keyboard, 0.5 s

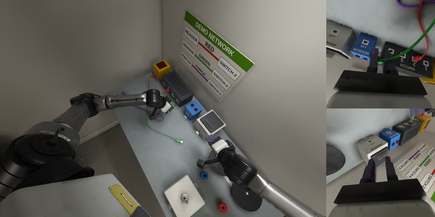R 225 567 100, -13 74 66, -53 -61 58, 25. L 42 664 317, 52 85 12, -52 20 83, 15. Base. Head 40 65. Camera 780, 0 91 42, 100 0 0

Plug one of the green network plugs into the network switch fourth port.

R> d7 r12 s47 i2 q2 l8 L> a2 r3 w20 i8 j5 x15
